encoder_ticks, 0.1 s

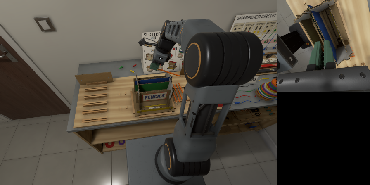R joints 6 15 103 18 67 -87, 484 9 291, -2 28 -96, 96 -28 -10, 6. Torso joints 586. Base. Head -8 55. Camera 11 156 753, 57 -8 -82, -14 -99 0
2115,2215,3216,2250,2806,1062,6,586,0,0,2048,1956,2673

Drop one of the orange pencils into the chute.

2036,2189,3264,2249,2754,1018,0,585,0,0,2048,1955,2673
